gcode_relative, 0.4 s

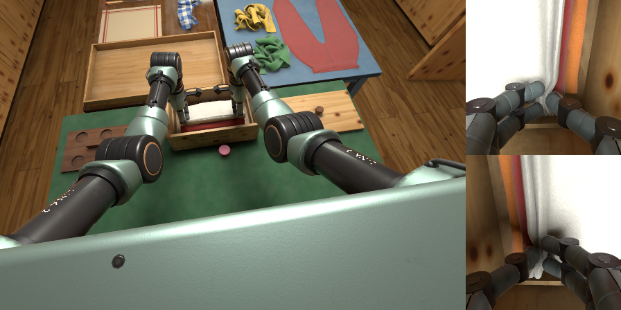R 598 -104 87, -9 0 -100, 100 0 -9, 0, tips 0 -12 146, 12 5 147, -12 6 147. L 596 100 87, -9 0 -100, -100 -1 9, 0, tips 0 11 146, 12 -7 146, -12 -7 146. Base. Camera 115 -9 769, 41 -6 -91, -15 -99 0

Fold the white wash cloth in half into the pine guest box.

T1 G91 G1 X-5.9 Y0.6 Z-5.9 A0.2 B1.2 C0.0 S0.0
T2 G91 G1 X-5.4 Y0.5 Z-6.2 A0.0 B1.2 C0.0 S0.0
